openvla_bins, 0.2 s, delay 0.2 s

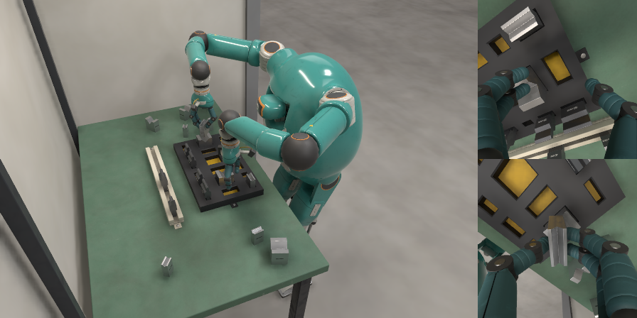R -142 -141 1461, 0 78 62, -95 -20 24, 13, tips 0 -15 145, 12 16 146, -12 16 146. L -26 64 1262, 1 78 63, -18 62 -76, 70, tips 0 44 145, 12 -43 146, -12 -43 147. Base. Camera 926, -1 -78 -62

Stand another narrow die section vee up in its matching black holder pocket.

151 142 110 128 105 111 0 128 128 128 128 128 128 128 128 128 141 148 103 128 105 110 142 128 128 128 128 128 128 128 128 128 128 128 128
